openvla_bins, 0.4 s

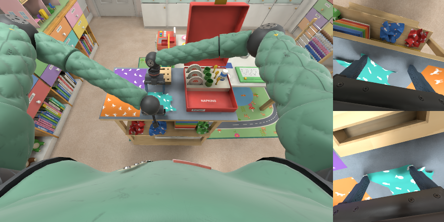R -74 -128 848, 0 74 67, 100 1 0, 99. L -71 14 769, 1 19 98, -100 0 1, 100. Base. Head 0 60. Camera 1452, 0 -49 -87

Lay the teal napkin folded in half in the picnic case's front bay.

128 128 128 128 128 128 232 128 125 129 128 128 128 231 128 128 128 128 128
